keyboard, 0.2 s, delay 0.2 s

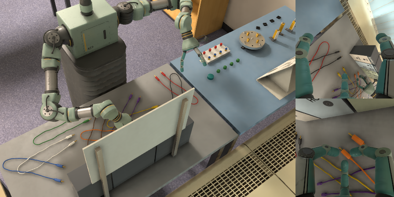R -20 1430 883, 57 82 1, -82 57 -3, 26, tips 0 -21 132, 18 10 132, -18 10 132. L 306 1218 1173, 34 67 -65, 33 -74 -59, 142, tips 0 82 147, 71 -41 147, -71 -41 147. Base. Camera 2317, 3 79 61, 100 -3 0

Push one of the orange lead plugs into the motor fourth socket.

R> d4 f13 w7
